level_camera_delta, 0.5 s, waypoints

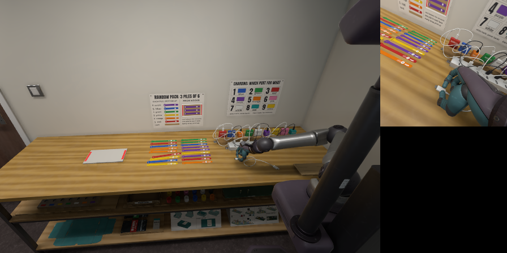R 301 758 846, -30 95 -4, -11 0 99, 2, tips 18 34 107, 19 57 109, 7 45 63, -10 43 56, -22 42 51. Base. Camera 823, 0 52 85, 100 0 0

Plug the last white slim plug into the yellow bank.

R456568493500500500498t501521487i504481487m500500500r500501499l500500500 B500500500
